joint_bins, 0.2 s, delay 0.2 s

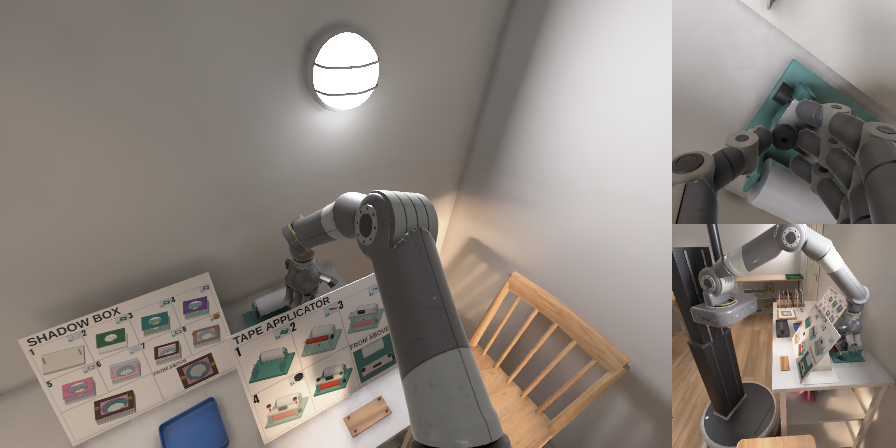R joints -8 58 21 80 -40 54 -126, 660 234 95, 0 0 -100, -86 51 0, 22, tips 0 -23 176, 30 19 177, 0 22 178, -30 18 178. Torso joints 858. Base. Camera 25 155 938, 77 -1 -64, -1 -100 0

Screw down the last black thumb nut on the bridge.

120 126 116 128 143 125 187 8 128 128 128 128 128 128 128 128 128 128 128 128 128 128 128 128
